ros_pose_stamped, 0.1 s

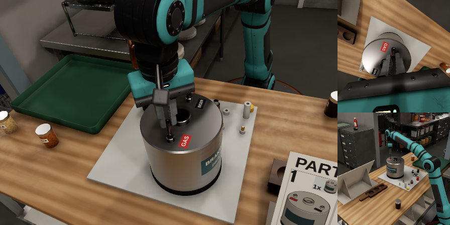R 832 46 267, 0 0 -100, 79 -62 0, 12. Base. Camera 1112 295 652, -54 -47 -70, -57 82 -11
pose: {position: {x: 0.8321, y: 0.0458, z: 0.2667}, orientation: {x: 0.900, y: 0.436, z: 0.001, w: 0.001}}
gripper: {position: 0.0116}
base: {forward: 0.0000, left: 0.0000, turn_left: 0.000}

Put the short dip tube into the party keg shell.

pose: {position: {x: 0.8325, y: 0.0466, z: 0.2634}, orientation: {x: 0.900, y: 0.436, z: 0.001, w: 0.001}}
gripper: {position: 0.0003}
base: {forward: 0.0001, left: 0.0000, turn_left: 0.000}
